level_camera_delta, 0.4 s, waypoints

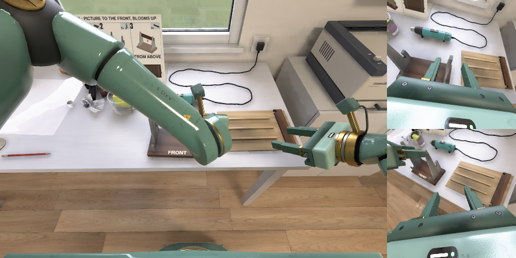R 240 382 248, -50 64 58, 76 1 65, 59. L 29 396 333, 3 62 79, 100 1 -4, 50. Base. Head 0 54. Camera 584, 0 81 59, 100 0 0

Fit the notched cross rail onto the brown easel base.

R500500500500500501500 L538475474499499501503 B500500500 E500499
